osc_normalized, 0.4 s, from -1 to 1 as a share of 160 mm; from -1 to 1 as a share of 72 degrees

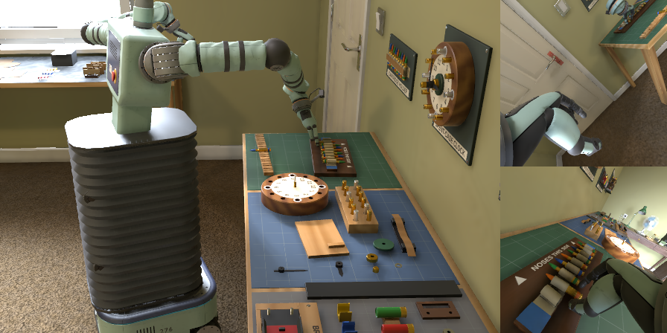R 556 -254 37, 31 -13 -94, -40 -92 0, 14, tips 13 21 105, 13 58 105, 6 37 61. L 301 420 202, 0 1 -100, -94 34 0, 26, tips 13 -12 104, 13 -66 105, 5 -36 62. Base. Camera -285 -1783 753, 33 84 -42, 93 -37 -1

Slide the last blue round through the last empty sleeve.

[-0.059, 0.025, 0.002, 0.000, 0.000, 0.000, 0.66, 0.000, 0.000, 0.000, 0.000, 0.000, 0.000, 0.000, 0.000, 0.000, 0.000, 0.000, 0.000, 0.000, 0.000, 0.000, 0.34, 0.000, 0.000, 0.000, 0.000, 0.000, 0.000, 0.000, 0.000, 0.000, 0.000, 0.000, 0.000]
